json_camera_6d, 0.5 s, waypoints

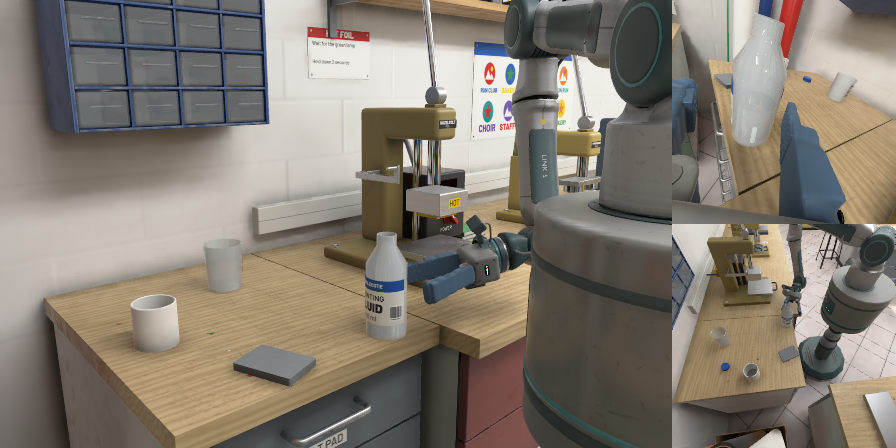R 118 89 945, -98 21 -7, -12 -21 97, 90. Camera 380, -1 -98 -22
{"arm": {"position": [0.118, 0.089, 0.945], "rotation": [-0.187, -0.956, -0.225, -0.116, -0.206, 0.972], "gripper": 0.090}}

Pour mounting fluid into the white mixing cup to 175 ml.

{"arm": {"position": [0.066, 0.103, 0.937], "rotation": [-0.187, -0.956, -0.225, -0.112, -0.206, 0.972], "gripper": 0.090}}
